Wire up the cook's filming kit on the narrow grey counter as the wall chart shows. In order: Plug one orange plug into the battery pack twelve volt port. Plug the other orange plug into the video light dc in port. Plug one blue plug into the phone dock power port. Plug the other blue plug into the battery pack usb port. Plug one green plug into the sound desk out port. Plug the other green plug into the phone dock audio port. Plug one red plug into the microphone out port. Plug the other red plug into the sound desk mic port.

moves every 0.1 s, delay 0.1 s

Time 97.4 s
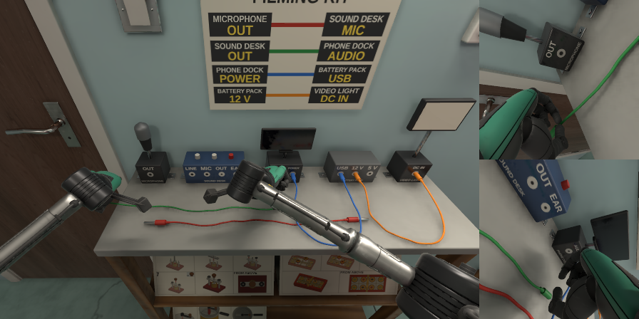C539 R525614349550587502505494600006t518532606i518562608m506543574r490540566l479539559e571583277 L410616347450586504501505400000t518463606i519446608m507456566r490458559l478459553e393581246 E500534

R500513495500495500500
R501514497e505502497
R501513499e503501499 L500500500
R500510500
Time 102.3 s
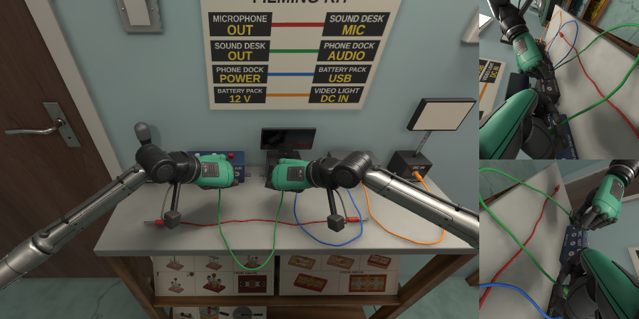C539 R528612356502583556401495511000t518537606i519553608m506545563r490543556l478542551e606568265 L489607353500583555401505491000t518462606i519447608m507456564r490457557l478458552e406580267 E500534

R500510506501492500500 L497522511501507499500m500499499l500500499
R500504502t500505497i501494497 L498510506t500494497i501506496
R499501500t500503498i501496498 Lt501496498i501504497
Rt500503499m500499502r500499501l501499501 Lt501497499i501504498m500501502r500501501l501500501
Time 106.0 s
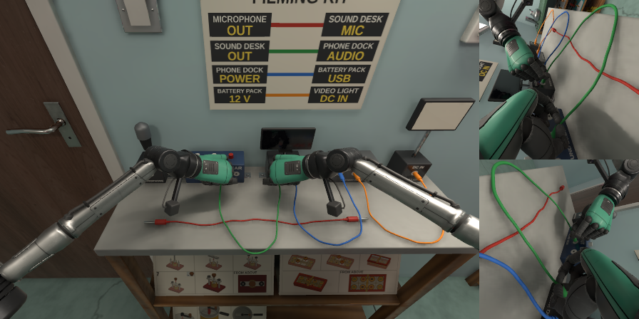C539 R526614365496583556400495501000t518537607i520554609m506545564r490543557l478542551e599569272 L488613364505583556400506500000t518463607i519447608m507455564r490457557l478459552e412579273 E500534

R502500512500500500500 L498500513
R502500513 L497500514
R502500514 L497500514
R501500511 L498500511
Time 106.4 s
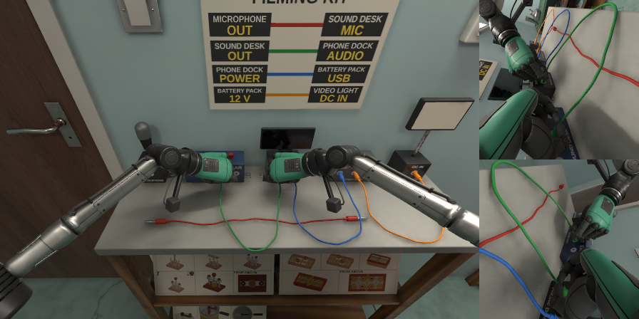C539 R527614367496583555400495500000t519538605i519553608m506545563r490543556l478542551e598569274 L489613367505583556400506501000t520462606i519447609m507455563r490457556l478459551e414579275 E500534

hold
hold
R501499507 L499500506
R500500502 L500500502
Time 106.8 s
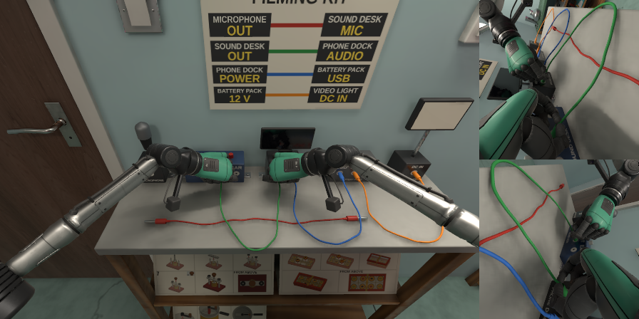C538 R526614368496583555400495500000t519538605i519553608m506545563r490543556l478542551e598569275 L489613367505583556400505501000t520463606i519447608m507455563r490457556l478459551e414579276 E500534

R500500500 L500500499
R500500498 L499500497
R500500498
L500499499t500490495i502511493m500500499l500500499
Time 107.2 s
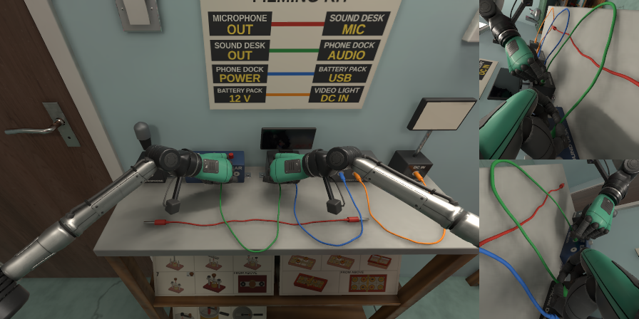C539 R527614365496583556400495500000t518538606i519553608m506545563r490543556l478542551e599568272 L489613365505583556400506500000t519462606i519447609m507455563r490457556l478459551e413579273 E500534

Rt501508496i502491495m500500499r500500499 Lt500494496i502508495
Rt500505498i501494497l500500499 Lt499495497i501507496
hold
hold
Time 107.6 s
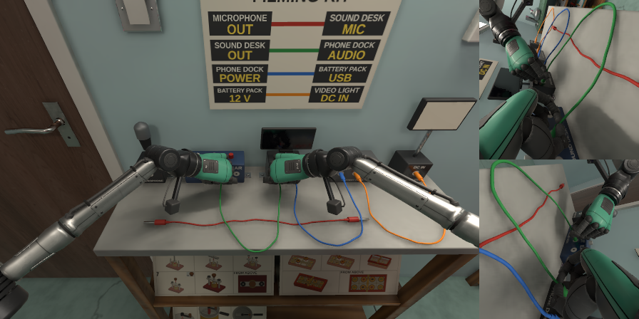C539 R527614365496583556400495500000t518538606i520553608m507545563r490543556l478542551e599568272 L488613365505583556400506500000t519462606i520447609m507455563r490457556l478459551e413579273 E500534

R499500499 L500499498t500494497
Lt500493497
R500500498
Lt501492496i502508495
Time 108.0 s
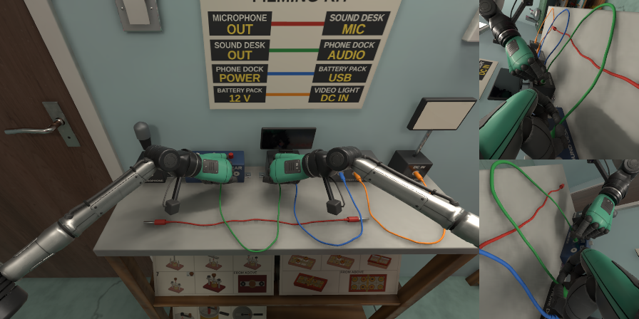C539 R526614365496583556400495500000t517537606i519553609m507545562r490543556l478542550e599568272 L488613364505583556400506500000t518463607i519447609m507455563r490457556l478459551e413579273 E500534

Rt501507497i501493496 Lt501491495i502510494
Rt501508496i502492495 Lt501489494i502511493
Rt501507496i501493495m500500501r500500501l500500501 Lt500491495i500509494m500501501r500500501l501500501
Rt501502498i501500497m500499505r500499504l500500503 Lt500497497i499502496m500501505r500502503
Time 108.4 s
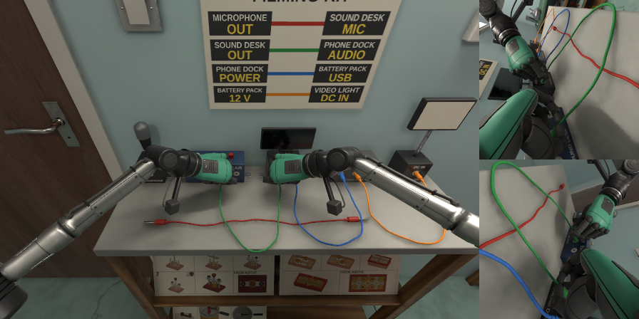C539 R527614365496583556400495500000t517537606i519553609m507545562r490543556l478542550e599568271 L488613365505583556400506500000t518463607i521447609m507455563r490457556l478459551e413579273 E500534

Rt500496500i499506499m500497508r500498509l501498507 Lt499504501i497494498m499502510r500502505l501502505
Rt501494501i499508499m500499509r500499506l501498505 Lt499506500i496491499m499500508r500502508l501502508
Rt501494502i499508501m500500504 Lt500506501i498491500m500500506
Rt500497500i499504500m500500502r500500502l500500502 Lt500503500i499495501r500500504
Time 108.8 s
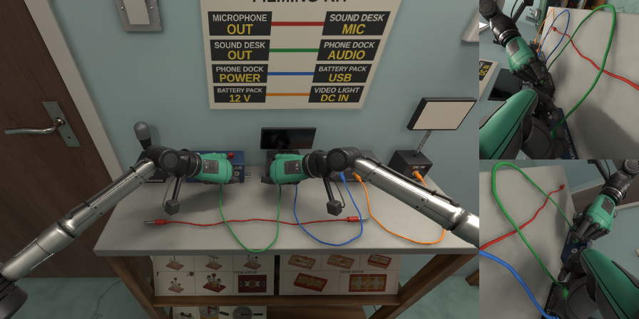C539 R526614365496583555400495500003t517533607i518560607m507543571r490541563l479540556e599569272 L489613364505583556400506500003t517467607i519441607m506456572r490460563l479461557e412579273 E500534

Ri500501500m500500502 Lm500500502r500500502
R500500501 L500500500
Rm500500502r500499501l500500501
Rr500499501
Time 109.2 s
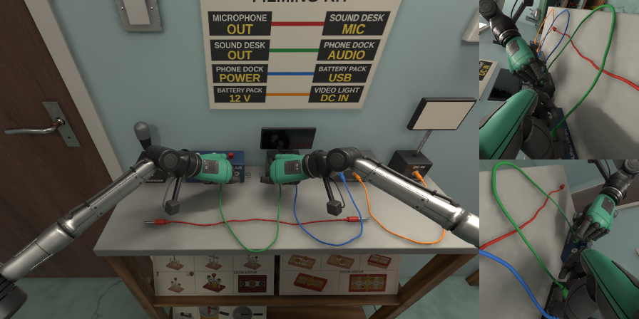C539 R526614365496583556400495500006t517532606i518562608m507543573r490541565l478540558e599569272 L489613364505583556400506500007t517468607i518437608m506456574r490460566l479461559e412579273 E500534

R500493498 L499494497
R501483494l501499501 L499483494
R506476487500503500500 L495476487500497501500
R514475477500509500500 L488475477500491501500
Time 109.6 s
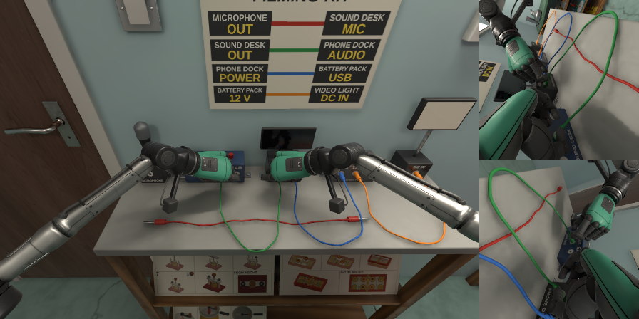C539 R527610363496583556400495501006t517532606i518562608m507543574r490540566l479539559e601567271 L488609362505583556400506500007t517468607i518437608m506456574r490460566l479461559e411578272 E500534

R521479471501514499500 L482480470501485501500
R523484470501517499500 L480485469501482501500
R523489474501518500500 L479490474501481501500
R522493481501518500500 L480495480501481501500
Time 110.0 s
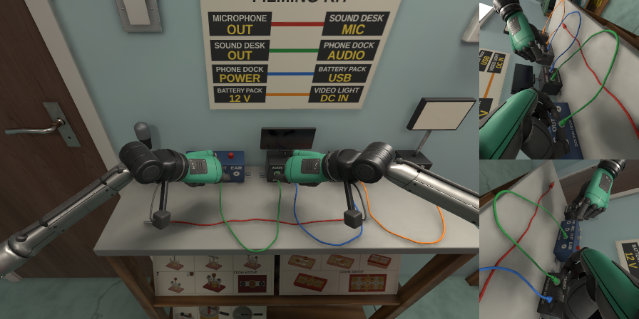C539 R536602352509582556403496522006t517531606i518562608m507543574r490540566l479539559e612562262 L480601351491582557403505478007t517468607i518437608m506456574r490460566l479461559e401578265 E500534

R519496487501519499500 L482497486501481501500
R515498491500519499500 L484499489501480501500
R513499493500519499500 L486500491501480501500
R513500494501519499500 L487501492501481501500
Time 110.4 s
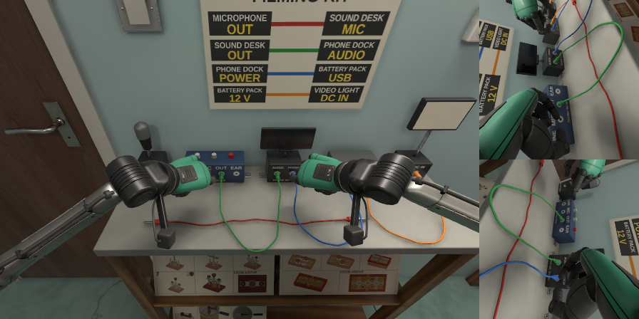C539 R545600346525581553412496548006t517531606i518562608m507543574r490540566l479539559e617561254 L471600344475581553413505451007t517468607i518437608m506456574r490460566l479461559e398580258 E500534

R513500495501519499500 L486501493500481502500
R514501496501519499500 L486501494501480502500
R514501496501519499500 L485502495501480501500
R513501496501519499500 L486503494501481501500
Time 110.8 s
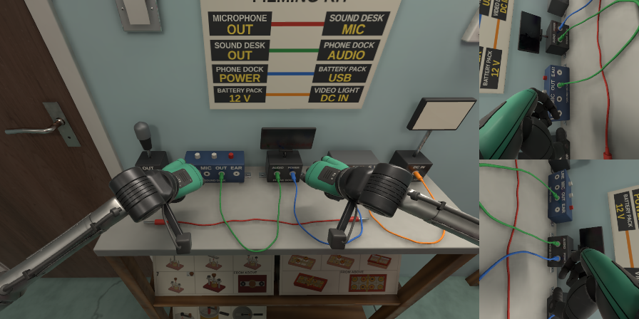C539 R551600344539580545429496570006t517531606i518562608m507543574r490540566l479539559e616563253 L465600341460580545430505428007t517468607i518437608m506456574r490460566l479461559e400583256 E500534

R513502496501519499500 L485504494501481502500
R514501497501518499500 L486505494501481502500
R514501497501518499500 L486506495500480502500
R515502497501519499500 L487508496500480501500
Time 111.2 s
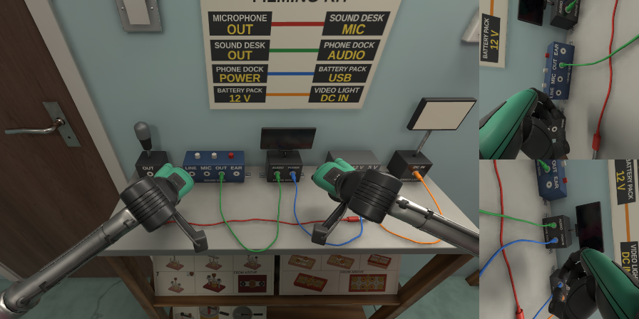C539 R558601342551579534451495587006t517531606i518562608m507543574r490540566l479539559e614567253 L458601338448579533453505412007t517468607i518437608m506456574r490460566l479461559e404587255 E500534

R514502497501519499500 L489511497501481501500
R514501497500519499500e491506508 L493514498501481502500
R514501496500518499500e492505508 L497516499501481502500
R514501497501518498500e492506508 L499516501501482501500
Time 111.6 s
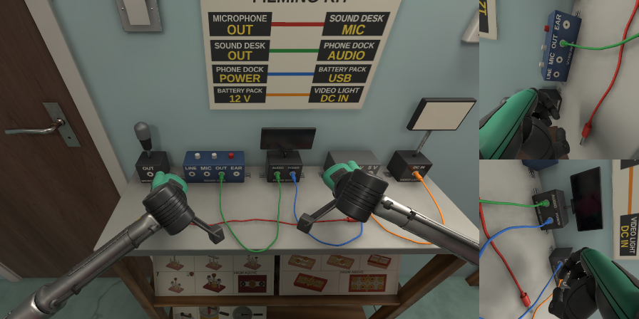C539 R564601340559579519477494597006t517531606i518562608m507543574r490540566l479539559e610571256 L453607337440578517480506402007t517468607i518437608m506456574r490460566l479461559e410591256 E500534

R512501498501515498500 L500515501501485501500
R508499499501510499500 L500509501501489501500
R504500499500506500500 L501505500500494501500
R501500499
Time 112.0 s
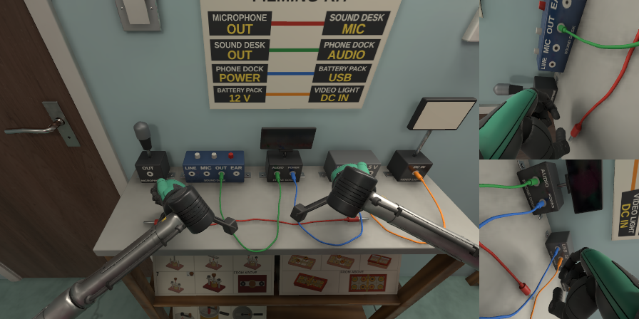C539 R569602338562578508496493600006t517531606i518562608m507543574r490540566l479539559e608572258 L453612336437577505500507400007t517468607i518437608m506456574r490460566l479461559e418594258 E500534

L500500500500500500500
hold
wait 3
R500499501 L500500501
hold
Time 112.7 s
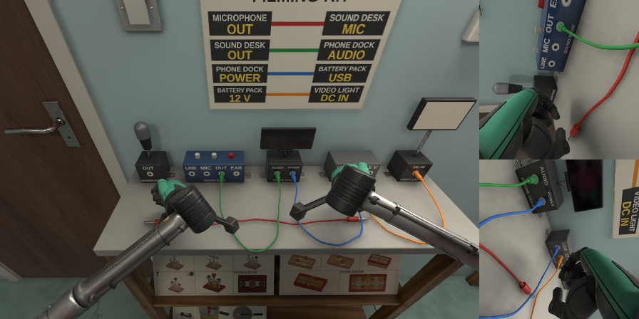C539 R569602338562578507497493600006t517531606i518562608m507543574r490540566l479539559e607573259 L453612337437577505501507400007t517468607i518437608m506456574r490460566l479461559e418594258 E500534

hold
hold
L500504498
L500509497
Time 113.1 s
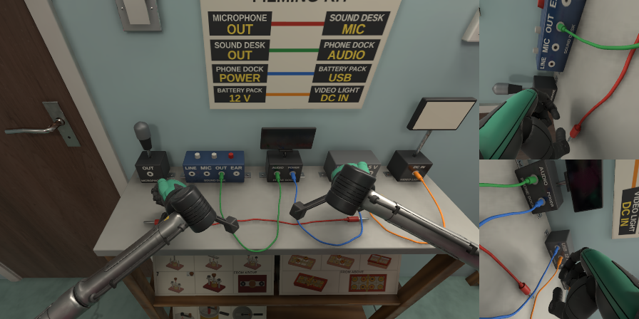C539 R569602339562578507497493600006t517531606i518562608m507543574r490540566l479539559e607573259 L453612337437577505501507400007t517468607i518437608m506456574r490460566l479461559e418594258 E500534

L500512497
L500513497
L500514498
L500513499
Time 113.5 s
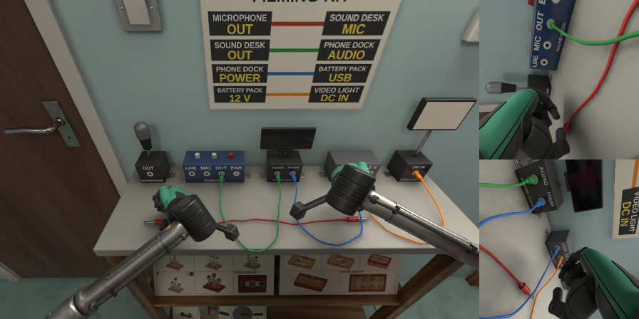C539 R569602339562578507497493600006t517531606i518562608m507543574r490540566l479539559e607573259 L453618335437577505501507400007t517468607i518437608m506456574r490460566l479461559e418595256 E500534

L500510499
L500506499
L500503500
Le497497501
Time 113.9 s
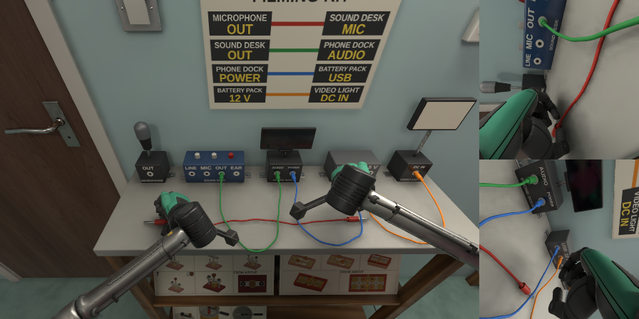C539 R569602339562578507497493600006t517531606i518562608m507543574r490540566l479539559e607573259 L453621335437577505501507400007t517468606i518437608m506456574r490460566l479461559e418595255 E500534

Lt501500500
R500500500
Lt501497500i500503500
Lt501495501i500505500
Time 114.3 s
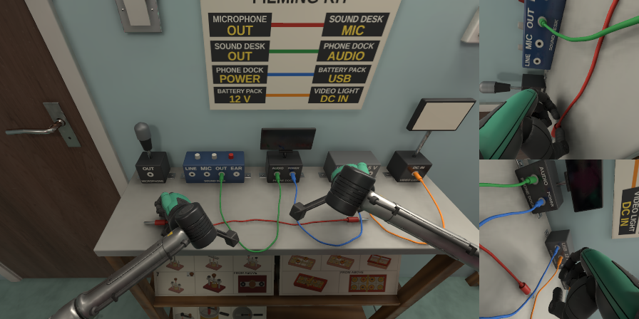C539 R569602339562578507497493600006t517531606i518562608m507543574r490540566l479539559e607573259 L453622336437577505501507400007t517468606i518437608m506456574r490460566l479461559e418595255 E500534

L501501500i500505500
Li501506499
Lt501499500i501506500
Lt501499500
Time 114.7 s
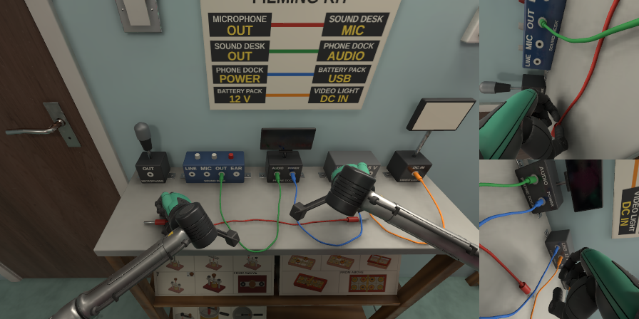C539 R569602339562578507497493600006t517531606i518562608m507543574r490540566l479539559e607573259 L454622336437577505501507400000t517464607i519443608m506456574r490460566l479461559e418595256 E500534

Lt501499500i501505500
Lt501501499i500502499
Lt501498498i501504498m500500499r500500499l500500499
Lt501494497i501507497m500500497r500500497l500500497
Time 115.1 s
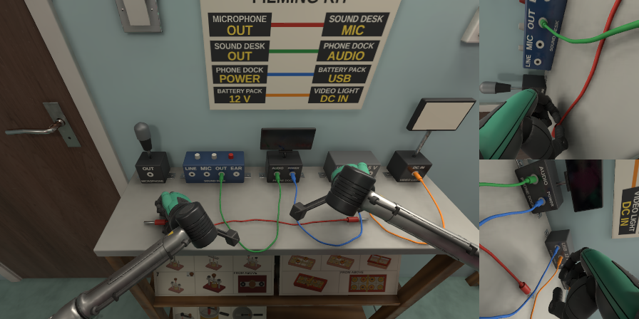C539 R569602339562578507497493600006t517531606i518562608m507543574r490540566l479539559e607573259 L454622336437577505501507400000t517464606i519446608m506456574r490460566l479461559e418595256 E500534

Li501507497
Lt501494497m500500497r500500497
Lm500500497r500500497l501499498
R499500500 L499500499m500500497l501499498
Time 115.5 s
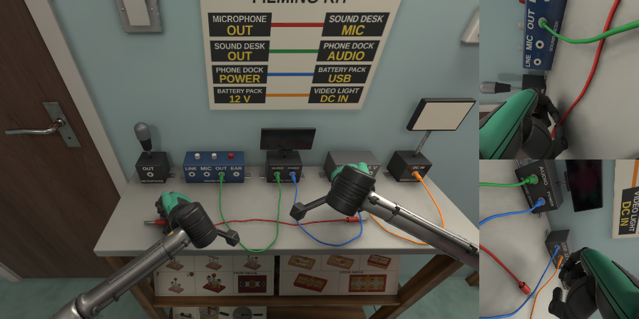C539 R569602339562578507497493600006t517531606i518562608m507543574r490540566l479539559e607573259 L454622336437577505501507400000t517464606i519446608m506456571r490460562l479461556e418595256 E500534

R493500501 L498494499m500500497r500500497l501499498
R486500502 L494487501m500500497r500499497l500500498
R477499503 L484485505t501495498i501505498m500500497l500500498
R471500504 L473487509t501497499i501503499m500500497r500499498
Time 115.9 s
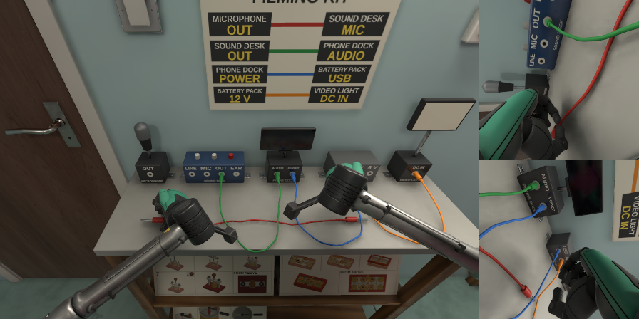C539 R565602339562578507497493600006t517531606i518562608m507543574r490540566l479539559e605574260 L452618336437577505501507400000t517464606i519447608m506456567r490459559l479460554e417595256 E500534

R467500504 L467492511m500500499r500499499l500499499
R467500504 L465497512t500496498i500503498m500500501r500499500l500499500
R468499504 L465499512r500499501l500500501
R468500504 L465499512
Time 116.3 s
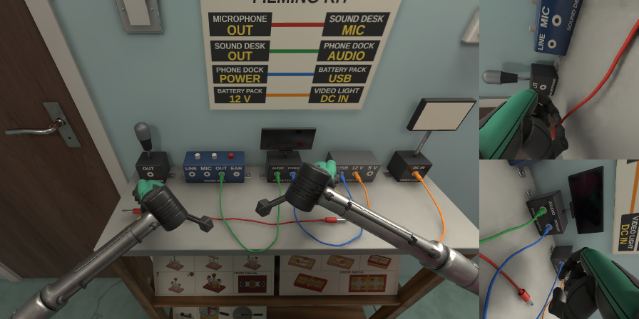C539 R551602341562578507497493600006t517531606i518562608m507543574r490540566l479539559e595578267 L438616341437577505501506400000t517464606i519447608m506456566r490458558l478459553e410591254 E500534

R468500505 L466500512
R468500505 L466500512m500500501
R469500504e474500515 L466499511e482488496
R471500504 L469499510
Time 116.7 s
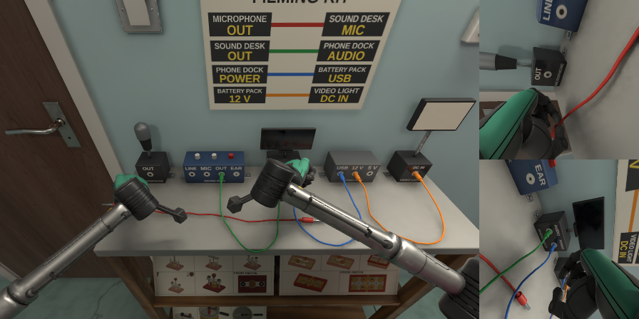C539 R538602343563578507497493600006t517531606i518562608m507543574r490540566l479539559e583581274 L423616346437577504501506400000t517464606i519447608m506456566r490458559l478459553e403588252 E500534

R478500503500500500500 L477499508
R487500501 L486499505
R495499500 L493499502
R499499500
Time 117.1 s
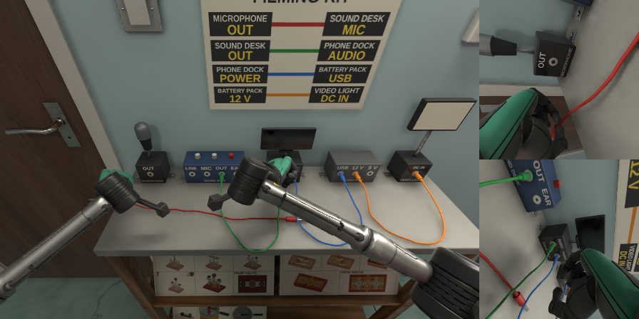C539 R529602344563578507497494600006t517531606i518562608m507543574r490540566l479539559e575580278 L414616349437577505501506400000t517464606i519447608m506456567r490458559l478459553e398584251 E500534

L500500500501501499500
hold
L500499500500500500500
hold
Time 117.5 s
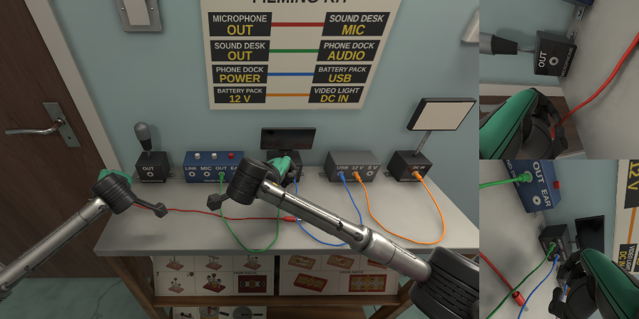C539 R529602344563578507497493600006t517531606i518562608m507543574r490540566l479539559e574580278 L414616349437578506500507400000t517464606i519447608m506456567r490458559l478459553e398584251 E500534

hold
B500501500
B500506500
B500514500
B500524500
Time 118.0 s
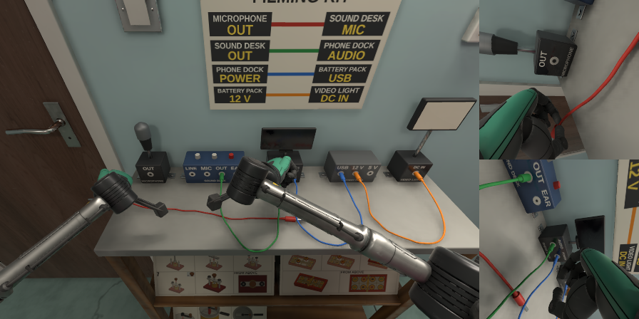C539 R529602344562578507497493600006t517531606i518562608m507543574r490540566l479539559e574580278 L414616349437577505500507400000t517464606i519447608m506456567r490458559l478459553e397584251 E500534

B500534501
B500543501
B500549501
B500552500
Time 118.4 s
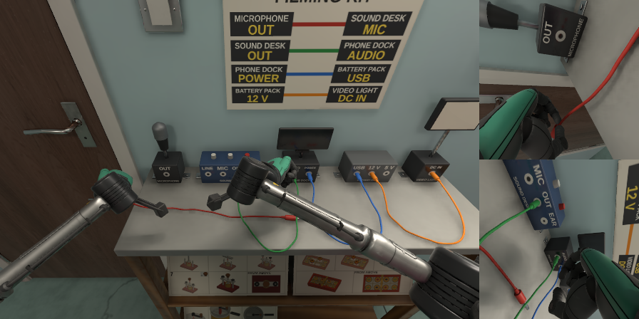C539 R529602344562578507497493600006t517531606i518562608m507543574r490540566l479539559e574580278 L414616349437577505500507400000t517464606i519447608m506456567r490458559l478459553e397584251 E500534

B499554500
B499555501
B500553501
B500549501
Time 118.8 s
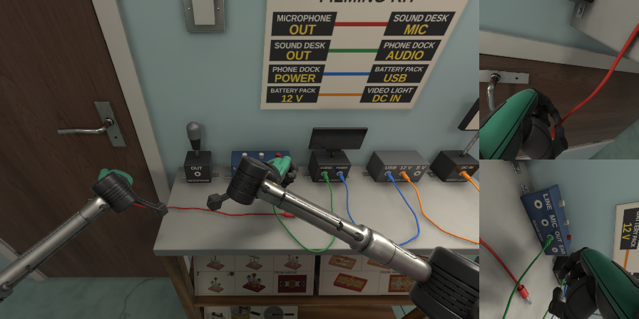C539 R529602344563578507497493600006t517531606i518562608m507543574r490540566l479539559e574580278 L414616349437577505500507400000t517464606i519447608m506456567r490458559l478459553e398584251 E500534

B500543501
B500536500
B500526500
B500516500
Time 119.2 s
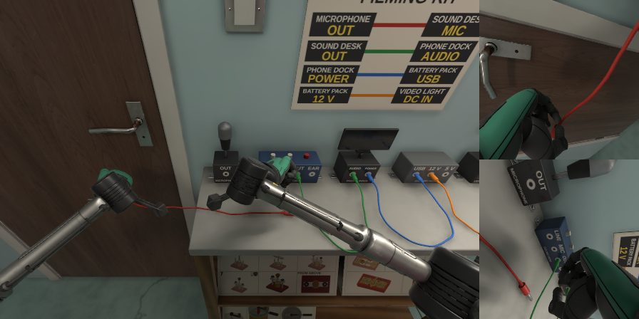C539 R530602344563577507497493600006t517531606i518562608m507543574r490540566l479539559e575580278 L414616349437578505500507400000t517464606i519447608m506456567r490458559l478459553e399584251 E500534

hold
hold
hold
hold
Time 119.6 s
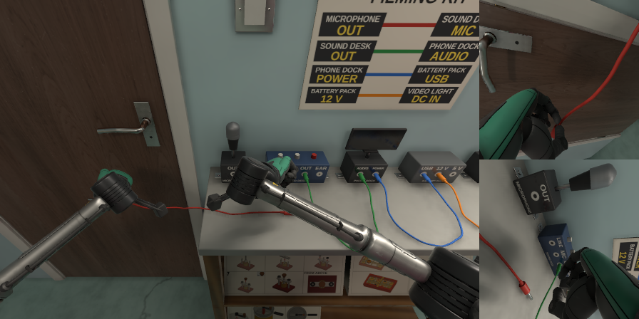C539 R529602344563578507497493600006t517531606i518562608m507543574r490540566l479539559e575580278 L414616349437578505500507400000t517464606i519447608m506456567r490458559l478459553e398584251 E500534

hold
hold
hold
hold
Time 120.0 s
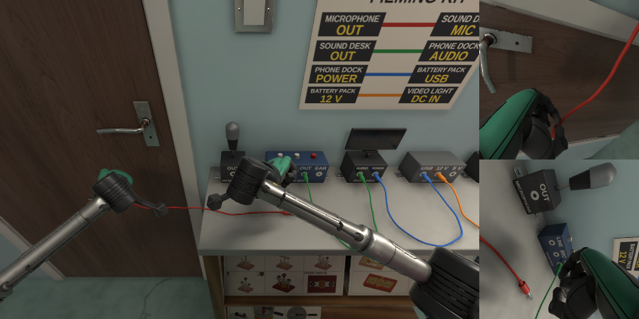C539 R529602344563578507497493600006t517531606i518562608m507543574r490540566l479539559e575580278 L414616349437578505500507400000t517464606i519447608m506456567r490458559l478459553e398584251 E500534

R501505500500502500500
R500511500500503500500
R500518499500505500500
R500522499500507500500
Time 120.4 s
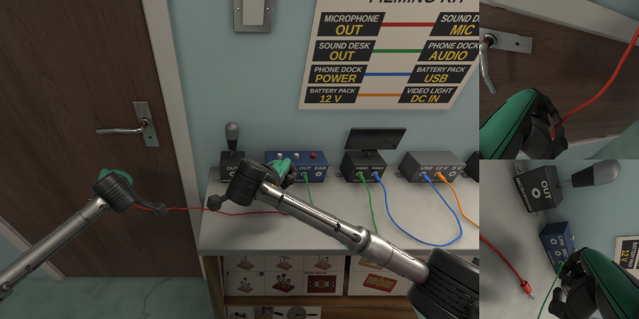C539 R529604344563578506499493600006t517531606i518562608m507543574r490540566l479539559e574581278 L414616349437577505500507400000t517464606i519447608m506456567r490458559l478459553e398584251 E500534

R500519500500506500500
R500513501501504500500
R500507500
hold
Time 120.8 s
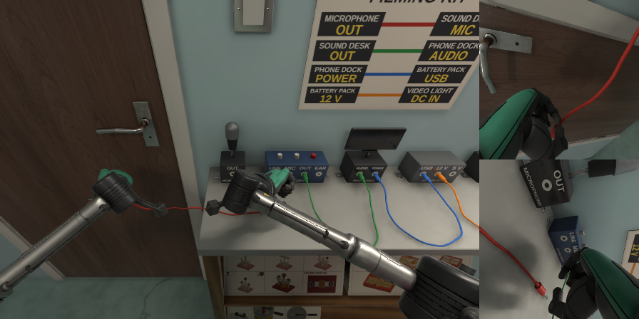C539 R529612344563578501508493599006t517531606i518562608m507543574r490540566l479539559e570584276 L414616349437578505500507400000t517464606i519447608m506456567r490458559l478459553e398584251 E500534

R501500499500500500500
hold
R500501500
R499504499
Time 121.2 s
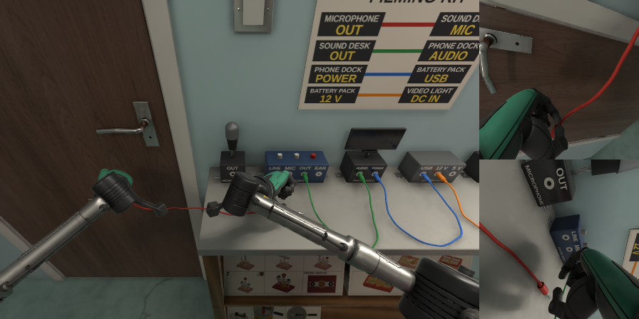C539 R530613344563578500508493599006t517531606i518562608m507543574r490540566l479539559e571584276 L414616349437578505500507400000t517464606i519447608m506456567r490458559l478459553e398584251 E500534

R498508498
R498512498
R498514498
R499514498
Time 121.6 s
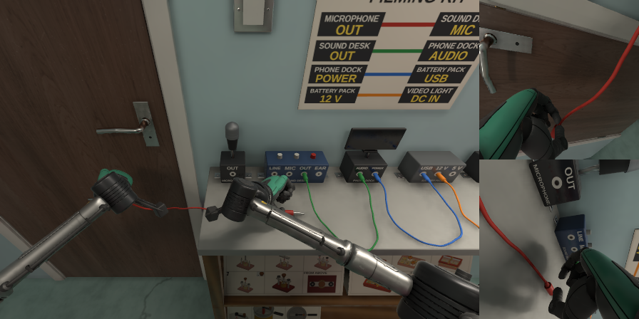C539 R529617343563578500508493599006t517531606i518562608m507543574r490540566l479539559e570585275 L414616349437578505500507400000t517464606i519447608m506456567r490458559l478459553e398584251 E500534

R500513499
R500510500
R500506500
hold
